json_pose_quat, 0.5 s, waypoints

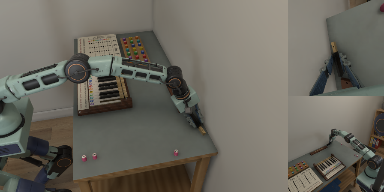R 838 -106 35, 43 -5 -90, -90 -13 -42, 27. Base. Camera 458 -790 839, 15 74 -66, 98 -21 -1
{"arm": {"position": [0.838, -0.106, 0.035], "rotation": [0.125, -0.730, 0.647, -0.182], "gripper": 0.027}, "base": [0.000, 0.000, 0.000]}

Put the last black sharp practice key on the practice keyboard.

{"arm": {"position": [0.838, -0.107, 0.033], "gripper": 0.000}}
